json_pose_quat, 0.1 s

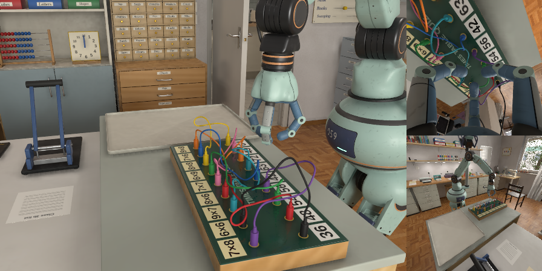R 450 261 163, 1 -1 -100, -39 92 -1, 27, tips 0 -22 132, 18 11 133, -19 11 133. Base. Camera 758 869 436, -24 -90 -37, -97 26 0
{"arm": {"position": [0.450, 0.261, 0.163], "rotation": [0.004, -0.201, 0.980, -0.005], "gripper": 0.027, "thumb": [0.000, -0.022, 0.132], "index": [0.018, 0.011, 0.133], "middle": [-0.019, 0.011, 0.133]}, "base": [0.000, 0.000, 0.000]}

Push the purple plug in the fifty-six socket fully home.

{"arm": {"position": [0.449, 0.261, 0.166], "index": [0.019, 0.011, 0.133], "middle": [-0.019, 0.011, 0.132]}}
